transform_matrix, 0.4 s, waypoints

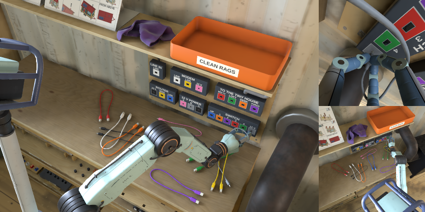R 717 -357 142, 91 -41 -4, 12 15 98, 3, tips 0 -12 147, 4 2 143, -8 9 147. Base. Camera -346 -514 1298, 61 37 -70, 51 -86 0
matrix: 0.400 0.118 0.909 0.717 0.897 0.154 -0.414 -0.357 -0.189 0.981 -0.044 0.142; gripper: 0.003; thumb: 0.000 -0.012 0.147; index: 0.004 0.002 0.143; middle: -0.008 0.009 0.147
base: 0.000 0.000 0.000

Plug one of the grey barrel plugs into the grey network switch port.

matrix: 0.397 0.118 0.910 0.722 0.898 0.155 -0.412 -0.358 -0.189 0.981 -0.045 0.141; gripper: 0.000; thumb: 0.000 0.000 0.141; index: -0.003 -0.001 0.139; middle: 0.006 -0.003 0.138
